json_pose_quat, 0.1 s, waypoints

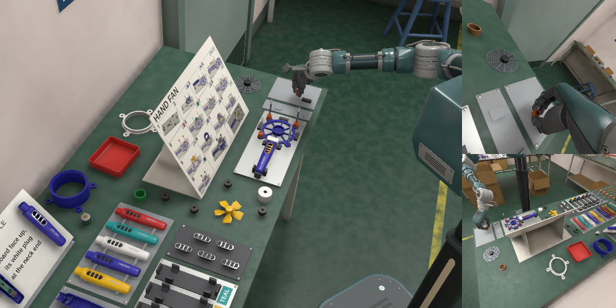R 676 -39 798, 0 0 -100, 93 -37 1, 7, tips 15 36 124, 24 58 125, 6 58 125, -10 40 61, -21 40 55. Base. Camera -401 961 1963, 57 -39 -72, -52 -85 5
{"arm": {"position": [0.676, -0.039, 0.798], "rotation": [0.002, 0.829, 0.560, 0.001], "gripper": 0.007, "thumb": [0.015, 0.036, 0.124], "index": [0.024, 0.058, 0.125], "middle": [0.006, 0.058, 0.125], "ring": [-0.010, 0.040, 0.061], "little": [-0.021, 0.040, 0.055]}, "base": [0.000, 0.000, 0.000]}

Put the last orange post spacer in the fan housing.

{"arm": {"position": [0.664, -0.029, 0.822], "rotation": [0.003, 0.829, 0.560, 0.000], "gripper": 0.000, "thumb": [0.016, 0.045, 0.122], "index": [0.023, 0.053, 0.123], "middle": [0.006, 0.054, 0.124], "ring": [-0.010, 0.041, 0.060], "little": [-0.020, 0.040, 0.055]}}
